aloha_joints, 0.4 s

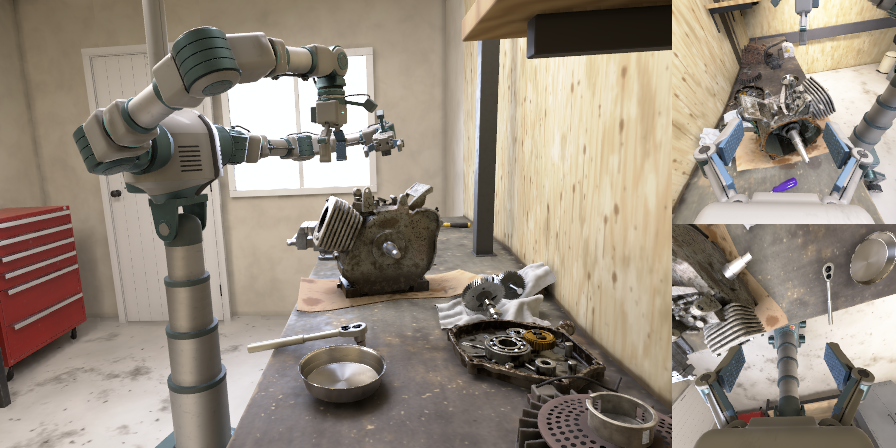R joints 113 15 -91 89 -69 95 -106, 453 10 377, 0 0 -100, 0 -100 0, 96. L joints 76 79 -67 73 -23 89 -90, 465 433 393, 17 -94 -29, -98 -13 -14, 96. Torso joints 464. Base. Camera 800 -927 404, -34 92 -17, 94 34 -5
[1.326, 1.376, -1.164, 1.266, -0.399, 1.562, -1.577, 1.00, 1.964, 0.257, -1.596, 1.545, -1.198, 1.651, -1.843, 1.00, 0.464, 0.000, 0.000, 0.000]

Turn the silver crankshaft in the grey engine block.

[1.198, 1.388, -1.193, 1.272, -0.341, 1.492, -1.690, 0.70, 1.900, 0.261, -1.597, 1.448, -1.165, 1.622, -1.806, 0.91, 0.464, 0.000, 0.000, 0.000]
